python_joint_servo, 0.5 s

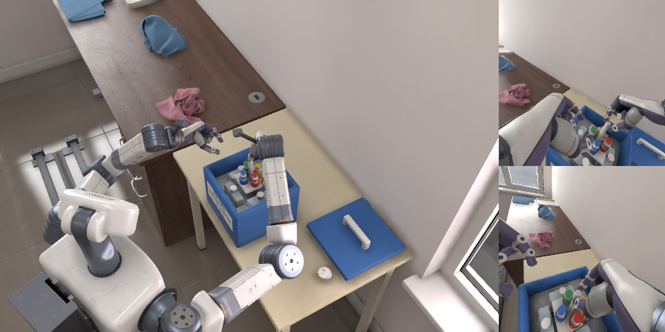R joints 75 10 -46 74 61 -80 32, 651 51 312, -15 34 -93, 91 42 0, 3, tips 15 32 124, 16 56 126, 7 45 63, -10 42 56, -22 41 51. L joints 54 36 -28 123 39 -91 96, 579 131 362, 38 -66 -64, -87 -50 0, 20, tips 15 -22 124, 15 -71 125, 6 -43 74, -10 -41 66, -21 -39 59. Torso joints 635. Base. Camera -168 -653 1557, 48 42 -77, 65 -76 -1
right.servo_j([1.314, 0.173, -0.811, 1.293, 1.071, -1.405, 0.561])
right.gripper.move(0.003)
right.move_thumb(0.015, 0.032, 0.124)
right.move_index(0.016, 0.056, 0.126)
right.move_middle(0.007, 0.045, 0.063)
right.move_ring(-0.010, 0.042, 0.056)
right.move_little(-0.022, 0.041, 0.051)
left.servo_j([0.951, 0.627, -0.493, 2.153, 0.688, -1.584, 1.682])
left.gripper.move(0.020)
left.move_thumb(0.015, -0.022, 0.124)
left.move_index(0.015, -0.071, 0.125)
left.move_middle(0.006, -0.043, 0.074)
left.move_ring(-0.010, -0.041, 0.066)
left.move_little(-0.021, -0.039, 0.059)
torso.move(0.635)
base.move(0.000, 0.000, 0.000)

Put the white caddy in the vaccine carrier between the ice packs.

right.servo_j([1.252, 0.186, -0.823, 1.311, 1.060, -1.363, 0.526])
right.gripper.move(0.000)
right.move_thumb(0.017, 0.045, 0.120)
right.move_index(0.017, 0.046, 0.123)
right.move_ring(-0.010, 0.043, 0.056)
right.move_little(-0.021, 0.041, 0.051)
left.servo_j([0.951, 0.627, -0.493, 2.154, 0.689, -1.584, 1.683])
left.move_thumb(0.016, -0.023, 0.124)
left.move_middle(0.006, -0.044, 0.074)
left.move_ring(-0.010, -0.041, 0.065)
